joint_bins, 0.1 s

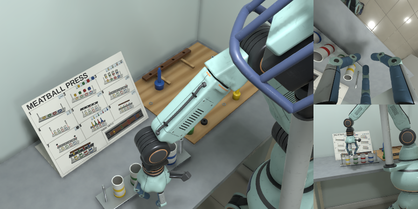R joints -52 15 113 -10 48 -32, 254 336 152, -1 -1 -100, 0 100 -1, 30, tips 0 -23 147, 20 11 146, -20 11 147. Torso joints 239. Base. Camera -61 787 1128, 39 -57 -73, -83 -56 0

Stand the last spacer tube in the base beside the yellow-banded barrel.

132 124 133 128 127 124 53 128 128 128 128 128 128 128 128 128 128 128 128 128
